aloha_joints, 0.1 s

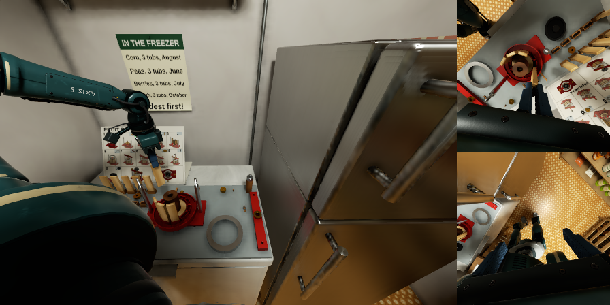R joints 150 45 -98 108 -38 108 -106, 282 -176 516, 0 0 -100, -9 -100 0, 110. L joints 12 126 -31 111 -60 65 -16, 307 502 262, 0 0 -100, 29 96 0, 8. Torso joints 488. Base. Head 34 34. Camera 103 50 585, 69 47 -55, 56 -83 0
[0.201, 2.202, -0.537, 1.933, -1.042, 1.139, -0.285, 0.07, 2.616, 0.783, -1.717, 1.883, -0.661, 1.890, -1.847, 1.00, 0.488, 0.000, 0.000, 0.000, 0.595, 0.586]

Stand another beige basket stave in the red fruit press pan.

[0.129, 2.257, -0.431, 2.087, -1.030, 1.058, 0.039, 0.00, 2.617, 0.783, -1.716, 1.882, -0.660, 1.890, -1.847, 1.00, 0.488, 0.000, 0.000, 0.000, 0.593, 0.586]
